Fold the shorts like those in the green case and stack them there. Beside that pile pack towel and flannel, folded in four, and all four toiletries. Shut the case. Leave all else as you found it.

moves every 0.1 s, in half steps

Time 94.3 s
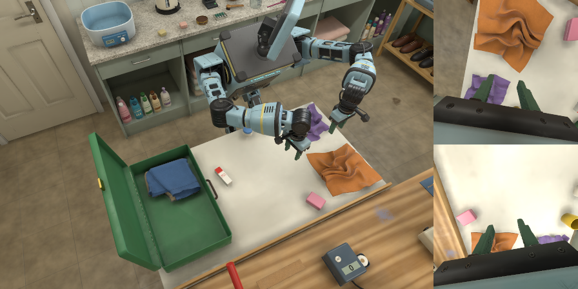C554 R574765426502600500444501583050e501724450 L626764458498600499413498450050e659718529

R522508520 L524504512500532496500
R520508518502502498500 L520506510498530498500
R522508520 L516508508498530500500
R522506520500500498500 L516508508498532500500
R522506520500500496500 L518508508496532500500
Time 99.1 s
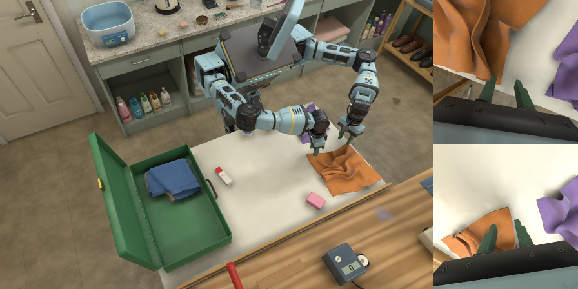C554 R610801452511599492494508599038e528738457 L650805470495599488446508584038e678744550

R500522500 L506526490
R500522500 L510510484
R498524500 L512506482
R500520500 L512502482
R500512498 L506500488
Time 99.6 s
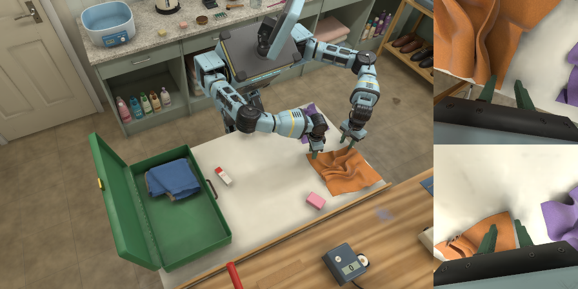C554 R610807452511599493494508599038e528741457 L653808466495599488446508584038e677745547

R500504500
hold
hold
R500500498500500498500 L490500492498500502500
R500500498502500496500 L478500484496500506500
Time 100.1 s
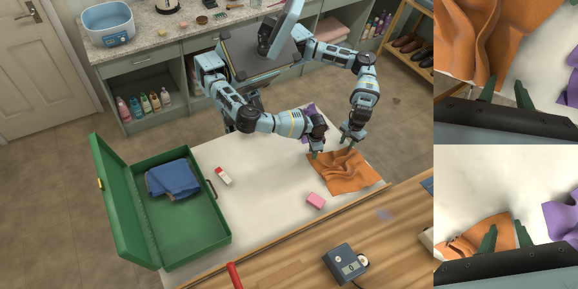C554 R610808452512599493494508599038e528742456 L651808464494599487446508584038e676745546

R498502500502500496500 L472500480494500508500
R500502500500500496500 L474500480494500508500
R500502500500500496500 L486502482
R500502500500500496500 L500504486
R500508498500500496500 L504508492
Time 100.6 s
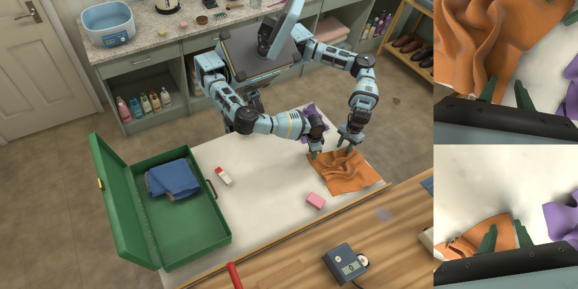C554 R610808452516599493494508600038e525742455 L647808460490598484446508584038e675747543

R500512498 L502512498
R500510500 L500510500
hold
hold
R500504498500500500497 L500506498500500500496
R500504496498500500493 L502506496500500500492
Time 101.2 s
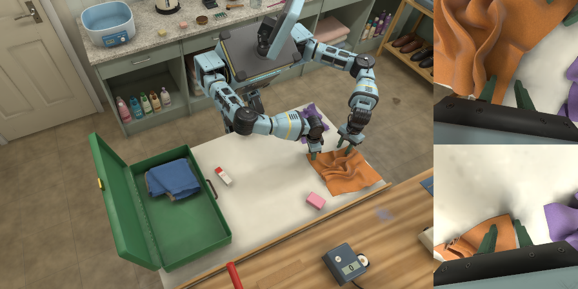C554 R610809452516598493494508600037e525743455 L647809460490598484446508584038e674747543

R500504494498500500493 L504506494498500498500
R500504494498500502493 L504506496498500498495
R500504492 L504506494
R500504494498500500497 L504506494498500498494
R500504494 L504506494
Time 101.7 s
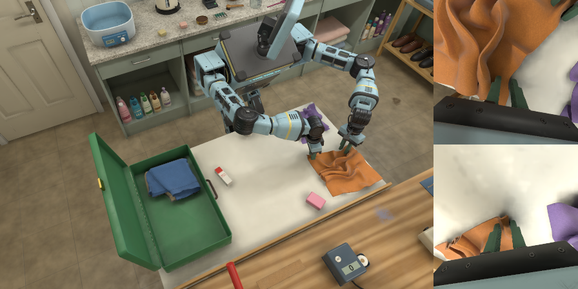C554 R610809451516598491494510599021e525743455 L648809458491598483446510584021e674747543

R500504494498500500496 L502506496498500498496
R500504492496500500500 L504506496
R500504494496500500496 L504506496498500500495
R500504492 L504506494498500500500
R502504494498500500494 L504506496498500498493
